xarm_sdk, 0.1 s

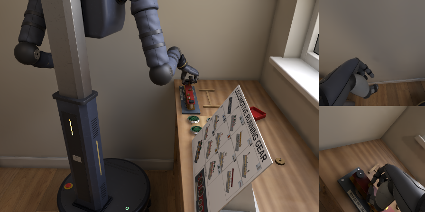R 396 -350 810, 0 0 -100, 67 -74 0, 4, tips 17 32 107, 18 59 108, 7 44 68, -10 42 61, -22 40 54. L 203 317 749, 0 0 -100, -70 -72 0, 10, tips 15 -29 124, 15 -64 126, 6 -44 74, -10 -40 66, -22 -39 59. Base. Camera -894 -719 1418, 80 34 -49, 40 -92 1
right.set_servo_cartesian([395.7, -349.8, 810.0, 180.0, -0.1, 42.3])
right.set_gripper_position(36)
right.move_thumb(17.0, 32.4, 106.5)
right.move_index(18.1, 59.2, 108.2)
right.move_middle(6.8, 43.7, 67.7)
right.move_ring(-9.9, 41.5, 60.7)
right.move_little(-21.7, 40.0, 54.4)
left.set_servo_cartesian([203.2, 317.0, 749.1, 179.8, -0.1, -44.3])
left.set_gripper_position(89)
left.move_thumb(14.8, -29.0, 124.1)
left.move_index(15.0, -64.2, 125.6)
left.move_middle(6.0, -43.7, 74.5)
left.move_ring(-10.0, -40.3, 66.0)
left.move_little(-21.6, -38.8, 59.5)
base.move(0.0, 0.0, 0.0)

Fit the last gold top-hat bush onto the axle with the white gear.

right.set_servo_cartesian([395.2, -348.3, 809.4, 178.7, 0.1, 42.3])
right.set_gripper_position(4)
right.move_thumb(17.0, 34.9, 105.0)
right.move_index(19.2, 53.7, 105.7)
right.move_middle(6.8, 44.2, 65.6)
right.move_ring(-9.9, 41.5, 59.1)
right.move_little(-20.7, 41.0, 53.4)
left.set_servo_cartesian([203.5, 316.8, 749.2, 179.8, -0.1, -44.2])
left.move_thumb(14.8, -28.5, 124.2)
left.move_index(15.2, -63.9, 124.7)
left.move_middle(5.9, -43.7, 73.7)
left.move_ring(-10.0, -40.3, 66.1)
left.move_little(-21.3, -39.1, 59.0)
